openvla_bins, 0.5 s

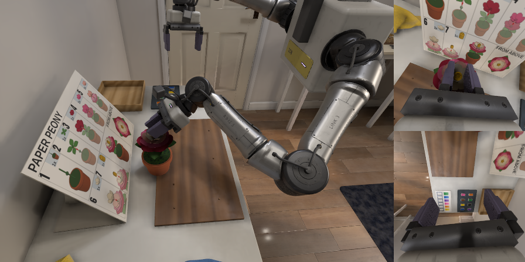R -46 -283 722, -6 85 52, -95 12 -30, 94. L -128 -6 634, -80 59 15, -35 -65 67, 23. Camera 1441, 4 -73 -68

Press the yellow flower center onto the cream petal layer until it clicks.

128 128 128 128 128 128 255 142 102 110 128 128 128 162
